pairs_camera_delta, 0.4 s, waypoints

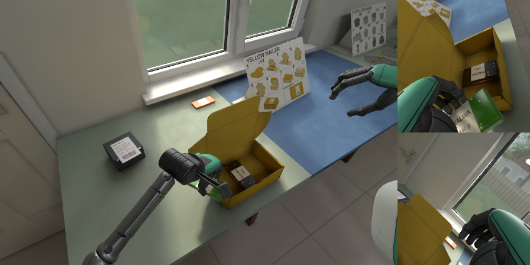R 347 -70 494, -37 39 84, -68 -73 4, 42, tips 15 18 124, 21 76 125, 4 75 125, -13 76 121, -27 78 109. L 32 152 614, 1 71 70, -56 58 -59, 51, tips 16 -15 124, 21 -81 125, 4 -82 125, -12 -78 121, -28 -78 109. Base. Camera 679, -2 -71 -70

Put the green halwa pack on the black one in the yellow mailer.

R: position x=+0 y=+0 z=+0 rotation rx=+0.0 ry=-0.1 rz=+0.0 grip=+1 thumb thumb_x=+0 thumb_y=+0 thumb_z=+0 index index_x=+0 index_y=+0 index_z=+0 middle middle_x=+0 middle_y=+1 middle_z=+0 ring ring_x=+0 ring_y=+1 ring_z=+0 little little_x=+0 little_y=+0 little_z=+0 | L: position x=+80 y=-35 z=+49 rotation rx=+0.5 ry=+11.4 rz=+11.1 grip=-14 thumb thumb_x=+0 thumb_y=-17 thumb_z=-2 index index_x=+0 index_y=+10 index_z=-1 middle middle_x=+0 middle_y=+5 middle_z=-1 ring ring_x=-1 ring_y=+1 ring_z=+1 little little_x=+0 little_y=+0 little_z=+0 | base forward=+0 left=+0 turn_left=+0.0
